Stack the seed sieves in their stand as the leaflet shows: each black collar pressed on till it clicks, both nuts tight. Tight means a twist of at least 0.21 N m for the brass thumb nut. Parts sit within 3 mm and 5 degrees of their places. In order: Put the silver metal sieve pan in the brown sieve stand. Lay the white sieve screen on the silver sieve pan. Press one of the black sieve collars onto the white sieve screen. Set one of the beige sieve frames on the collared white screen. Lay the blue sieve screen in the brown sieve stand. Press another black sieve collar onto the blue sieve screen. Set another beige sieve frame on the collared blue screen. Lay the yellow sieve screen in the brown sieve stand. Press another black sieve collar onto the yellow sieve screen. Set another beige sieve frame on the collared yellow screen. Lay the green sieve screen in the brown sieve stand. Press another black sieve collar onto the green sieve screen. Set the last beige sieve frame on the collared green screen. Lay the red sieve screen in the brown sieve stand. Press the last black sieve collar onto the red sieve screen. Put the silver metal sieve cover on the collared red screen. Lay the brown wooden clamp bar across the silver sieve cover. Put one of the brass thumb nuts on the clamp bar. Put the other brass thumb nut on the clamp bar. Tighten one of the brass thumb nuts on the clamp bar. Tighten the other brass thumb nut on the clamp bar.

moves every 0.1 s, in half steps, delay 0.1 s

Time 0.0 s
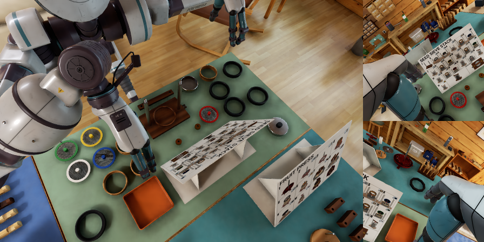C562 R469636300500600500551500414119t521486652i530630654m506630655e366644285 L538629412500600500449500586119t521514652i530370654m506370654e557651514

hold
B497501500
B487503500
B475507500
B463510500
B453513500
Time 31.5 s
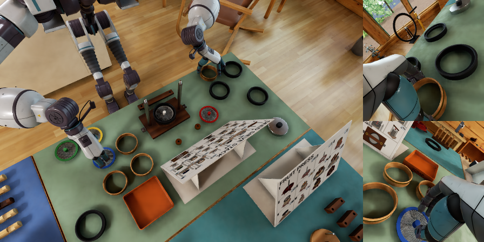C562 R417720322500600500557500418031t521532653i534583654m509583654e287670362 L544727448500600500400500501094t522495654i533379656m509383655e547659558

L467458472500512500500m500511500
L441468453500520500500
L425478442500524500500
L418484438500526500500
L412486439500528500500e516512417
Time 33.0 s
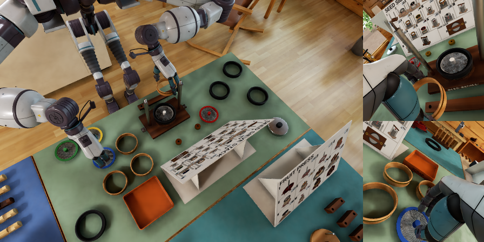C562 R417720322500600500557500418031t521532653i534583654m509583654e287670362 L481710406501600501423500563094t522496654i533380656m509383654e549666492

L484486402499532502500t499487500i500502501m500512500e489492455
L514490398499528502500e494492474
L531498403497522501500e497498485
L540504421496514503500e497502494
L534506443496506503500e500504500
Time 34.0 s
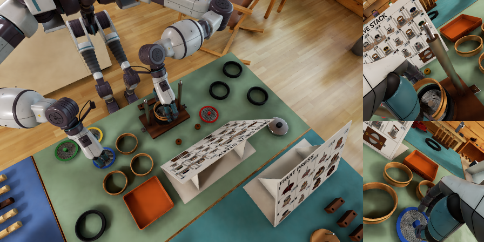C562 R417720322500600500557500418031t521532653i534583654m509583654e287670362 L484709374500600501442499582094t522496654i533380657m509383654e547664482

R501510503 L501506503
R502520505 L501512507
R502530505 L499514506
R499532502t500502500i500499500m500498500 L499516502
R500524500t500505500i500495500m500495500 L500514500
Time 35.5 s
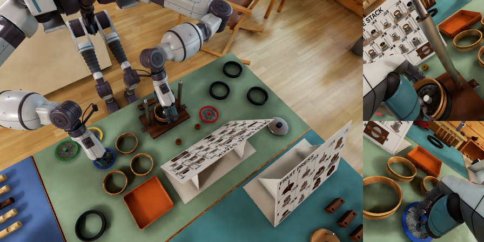C562 R417727323500600501557501418010t521543654i534570655m509576654e287673362 L484715375500600500442500582094t522496654i533380657m509383654e547668484

Rt500503499i499497499
Rt501507498i499492499m500497499
Rt501511496i498489498m499494498
Rt502515494i498489496m499492497
Ri498491497
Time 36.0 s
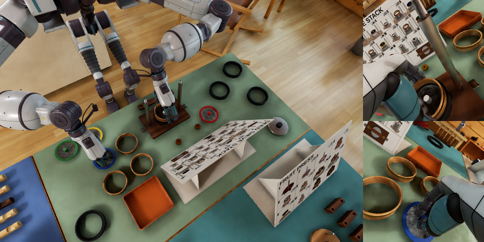C562 R417727323500600500557500418005t521547653i534569655m509575654e287673362 L484715375500600500442500582094t522496654i533380657m509383654e547668484

Rt502515495
Lt499489500m501509500
Lt499496500i500501500m500503500
L500502500t500501500i500499500m500499500
hold
L501500498t500501500m500499500
Li500499500
L500498500t500502500m500497500
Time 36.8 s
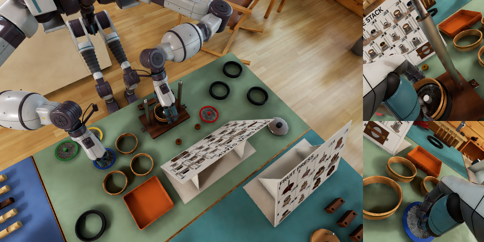C562 R417727323500600500557500418002t521548653i534566654m508575654e287673363 L484715375500600500442500582098t522498653i534379656m509382654e547668484

L500498500t500509500i500497499m500492500
L500494500t500506500i500496499m500498500
L501474498t500506500m500497500e500482496
L499450502t500506499i500494498m500496500e504470497
L485452523500492500500t500508498i500495498m500493500e501476494
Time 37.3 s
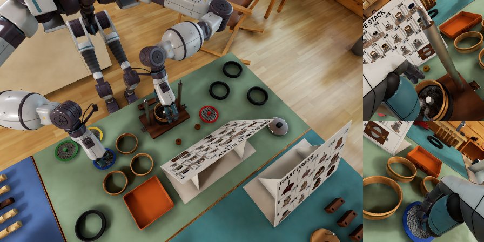C562 R417727323500600500557500418002t521548653i534566654m508575654e287673363 L485711375500600500442500582110t522506653i534375655m509377654e547667483

Re501494498 L468470549500484500500m500494500e498488492
L461488570502474501500e495498488
R498502499 L462496584502468501500i500494498e498498492
R500480500 L475504589503464499500t500501500e502474497
R504454505 L496506589503464499500e505440507
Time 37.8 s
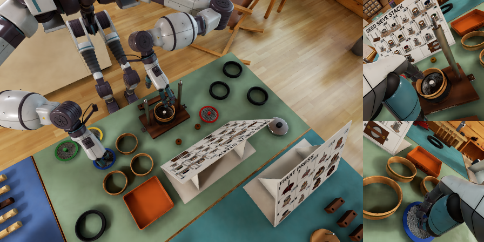C562 R417727323500600501557501418002t521548653i534566654m508575654e287672362 L476706392499600499426500568119t521513651i533375655m509370655e547664482

R518442529 L521508585503464499500e513422530
R532448557 L546510581503464499500e516420553
R544460577 L570510571504464500500e519428573
R549472585 L585512561504466500500e516456582
R550478587 L592512552503470499500e516488594
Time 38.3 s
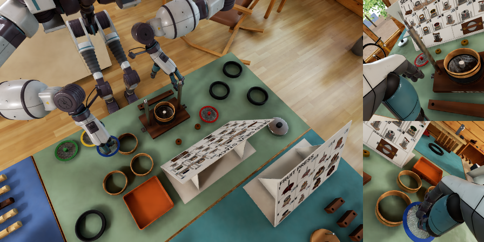C562 R424714336500600500557500418002t521548653i534566655m508575654e292669359 L487708413500600499408500539119t521514652i533373655m509370655e551646494

R549480589 L595510547503472499500e512504594
R548482591 L596510542503472499500e509510590
R548482591 L597512540501472498500e506510588
R549482589 L598512539500472500500e500510585
R550482590 L599510537500472500500e496508576
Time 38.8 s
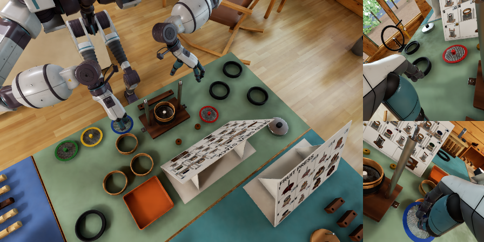C562 R437709360500600500557500418002t521548653i534566655m508575654e308671353 L513711426499600500401499514119t521514652i533373655m509370655e554646519

R554480588 L599510537499472497500e494508568
R559482583 L597512540499472497500e493506565
R566482574500500500500 L596512542501470498500
R577482564e619496493 L596512542501468498500
R589482541e615486500 L594512541501468498500
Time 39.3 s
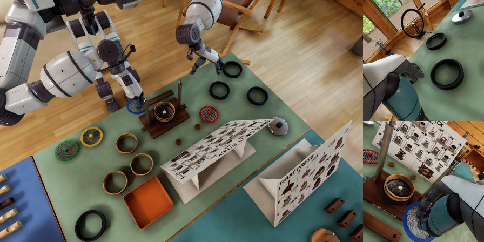C562 R456703384500600500557500418002t521548653i534566655m508575654e342671348 L543714438499600500402499483119t521514652i533373655m509370655e552648541

R596488517e604490506 L594514546501468498500
R595498489t502514496m500492497e583496507 L593516547499470497500
R590502466e562496507 L591516546499472497500
R570504457 L591516546501476498500
R546506459 L590514544501480498500
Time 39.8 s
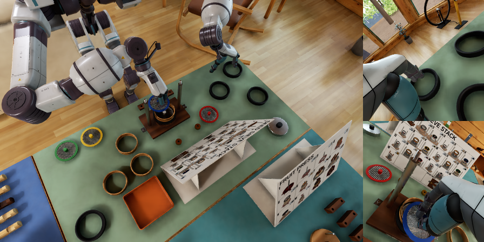C562 R479702382499600500557501418002t521548653i534566655m508575654e362670350 L566718450499600500409500458119t521514652i533373654m509370655e550649551

R522504473 L573512537499486497500
R505502487 L554508526
L529504514
R498500499 L509502505500500500500
L500500500
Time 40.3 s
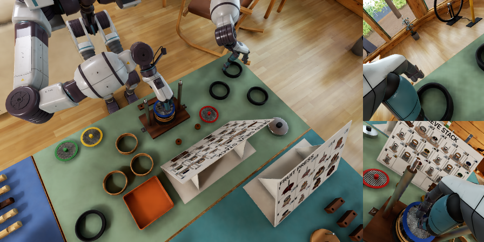C562 R483703377500600500557500418002t521548653i534566655m508575654e364670350 L581721457500600500413500451119t521514652i533373654m509370655e548651557

hold
hold
hold
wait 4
R499512502 L497514501
R501524503 L496526503
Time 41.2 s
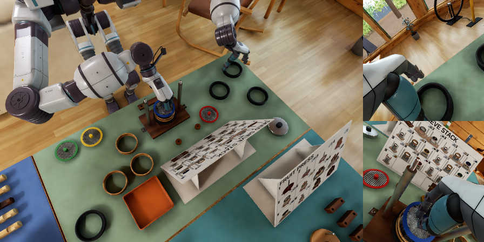C562 R483703377500600500557500418002t521548653i534566655m508575654e364670350 L581721457500600500413500451119t521514652i533372654m509370655e548651557

R501526503 L496530503
R500518500 L500526500
R500512500 L500524500
R500508500 L500522500t500492502i501501500m500502500
R500506500 L500516500t500489502i501504500m500505500
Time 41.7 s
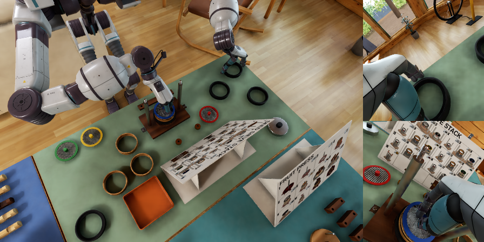C562 R483709377500600500557500418002t521548653i534566655m508575654e364674351 L580729457500600501413500451119t521513652i533373655m509370654e548652556

R500506500e498496499 L500508500i500504500
R500506500 L498504499t500499500i500496499m500505500
R500504500 Lm500505500
Lm500505500
Lm500506500
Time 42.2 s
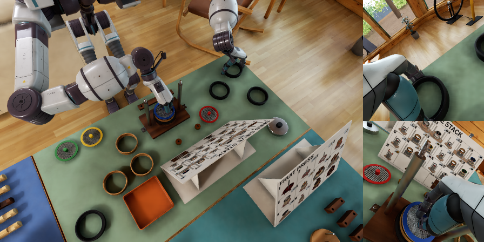C562 R483710377500600500557500418002t521548653i534566655m508575654e363673351 L580730457500600501413500451114t521508653i534373655m509375654e548652556

Lm500506501
Lm500506501
Lm500506501
Lm500505500
Lm500505500
Lm500505500
Lt500494501i500501500m500502500
Lt500488502i500504501m500505500
Lt500482503i500507502m500508501
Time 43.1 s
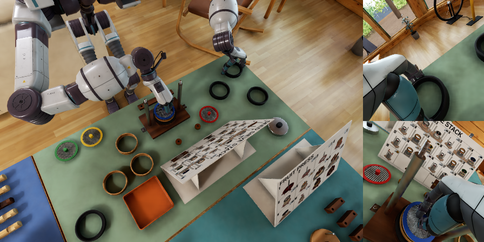C562 R483710377500600500557500418002t521548653i534566655m508575654e363673351 L580730457500600501413501451109t522507653i534374655m509381654e548653556

hold
Lt500485501i500506501m500511500
Rt501511496i499496498m500493497
Rt501504499i500498499m500497499 Lt499486501
R500500500t500499500i500501500m500501500
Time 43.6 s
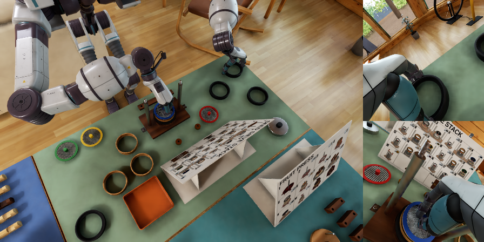C562 R483710377500600500557500418002t521548653i534566654m509575654e363673351 L580730457500600501413501451104t522503653i534378655m509381654e548653556

R500498500
Rt500499500i499501500m500501500 L500500500
Rt500499500i500501500m500501500 L499480497
R500498500t500497500i500503500m500503500 L495456493
R500496500t500491500i500509500m500507500 L479450472500510500500
R500492500t501497500i500507500m500503500 L461456446500520500500e509488471
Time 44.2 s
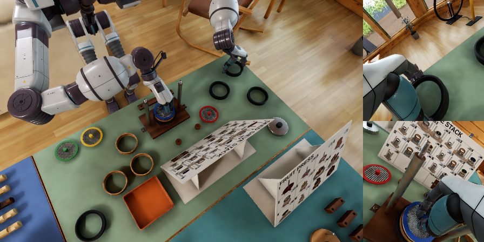C562 R483710377500600500557500418007t520546653i534569655m508578654e363673351 L580725457500600500413500451104t522503653i534378655m509381654e548652556

R498466499t501496500i500506500m500503500 L450466426500524500500e514484451
R497434496500498500500t501495500i500505500m501504500 L444472416500526500500e515484440
R493408492500490500500t500492500i500508500m501508500 L442476415500528500500
R486398488500482500500t500489500i500510500m500510500e481446489 L442476415500528500500
R479398477502474501500t500489500i500511500m500511500e461446487 L443476413499528502500
